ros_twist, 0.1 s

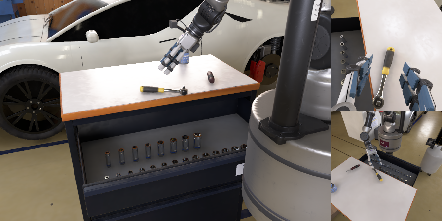R 600 189 1112, 27 58 -77, 91 -42 0, 66. Camera -458 539 1481, 85 -27 -45, -32 -95 -2

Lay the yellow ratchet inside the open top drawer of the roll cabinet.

twist: {linear: {x: 0.018, y: -0.017, z: -0.007}, angular: {x: 0.03, y: 0.01, z: -0.06}}
gripper: {position: 0.066}
